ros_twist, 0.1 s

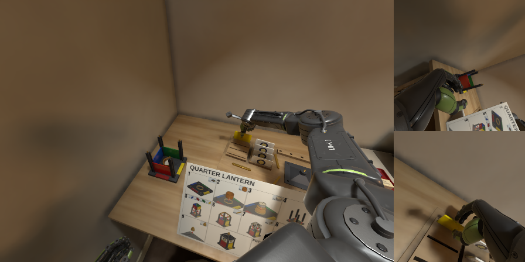R 553 -578 82, 1 0 -100, 62 -78 1, 21, tips 15 28 124, 23 65 125, 6 64 125, -10 40 66, -21 39 59. L 272 99 151, 42 -90 8, -88 -39 26, 26, tips 15 -27 124, 21 -67 125, 4 -67 126, -12 -68 122, -27 -70 109. Base. Camera 95 -40 681, 67 -34 -67, -45 -89 0

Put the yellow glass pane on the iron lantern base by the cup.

right_twist: {linear: {x: 0.000, y: 0.000, z: 0.000}, angular: {x: 0.00, y: 0.00, z: 0.00}}
right_gripper: {position: 0.013}
right_thumb: {thumb_x: 0.000, thumb_y: 0.025, thumb_z: 0.000}
right_index: {index_x: 0.000, index_y: -0.020, index_z: 0.000}
right_middle: {middle_x: 0.000, middle_y: -0.025, middle_z: 0.000}
right_ring: {ring_x: 0.000, ring_y: 0.000, ring_z: 0.000}
right_little: {little_x: 0.000, little_y: 0.000, little_z: 0.000}
left_twist: {linear: {x: 0.000, y: 0.000, z: 0.000}, angular: {x: 0.00, y: 0.00, z: 0.00}}
left_gripper: {position: 0.025}
left_thumb: {thumb_x: 0.000, thumb_y: 0.000, thumb_z: 0.000}
left_index: {index_x: 0.000, index_y: 0.000, index_z: 0.000}
left_middle: {middle_x: 0.000, middle_y: 0.000, middle_z: 0.000}
left_ring: {ring_x: 0.000, ring_y: 0.000, ring_z: 0.000}
left_little: {little_x: 0.000, little_y: 0.000, little_z: 0.000}
cmd_vel: {linear: {x: 0.000, y: 0.000}, angular: {z: 0.00}}
